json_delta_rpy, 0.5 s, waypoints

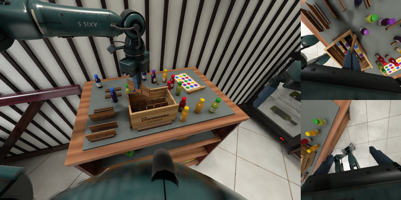R 336 -336 231, 0 0 -100, -42 -91 0, 110. L 472 89 185, 0 0 -100, 89 -45 0, 2. Base. Head 5 45. Camera 110 7 466, 70 6 -71, 9 -100 0

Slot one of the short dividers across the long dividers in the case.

{"right": {"position": {"x": 0.0, "y": -0.1, "z": 0.1}}, "left": {"position": {"x": 5.6, "y": -107.4, "z": -9.4}, "rotation": {"roll": 0.1, "pitch": -0.1, "yaw": -26.6}, "grip": 0.00}, "base": {"forward": -0.1, "left": 0.1, "turn_left": 0.0}, "head": {"pan": -0.1, "tilt": 0.0}}
